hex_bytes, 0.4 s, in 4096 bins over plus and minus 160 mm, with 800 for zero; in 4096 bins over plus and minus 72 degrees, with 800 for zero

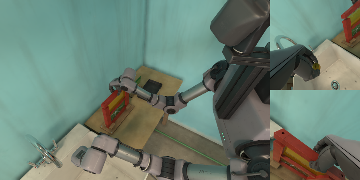R -123 767 729, 0 100 0, -85 0 53, 24, tips 15 27 124, 22 66 125, 5 66 125, -12 42 56, -28 40 51. L -209 745 270, 0 100 0, 80 0 -60, 19, tips 15 -32 124, 22 -66 125, 5 -66 125, -12 -43 56, -28 -40 51. Base. Camera 1828, 1 71 70, 100 -1 0

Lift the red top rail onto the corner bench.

8107F97D1800800800E7F8018227EB8007E47F88007EC7F4800800800800800800800800800800800800F55800800800800800800800800800800800800800800800800800800
